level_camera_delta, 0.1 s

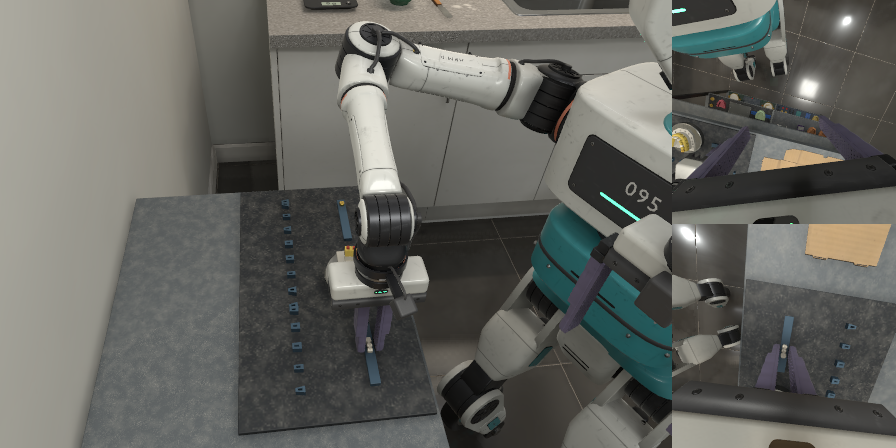R 72 693 454, 0 100 0, -99 0 -13, 17. L 319 491 293, 0 100 0, 51 0 -86, 128. Camera 1584, 2 70 72, 100 -3 0

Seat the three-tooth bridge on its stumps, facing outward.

R500500500500500500483 L500500500
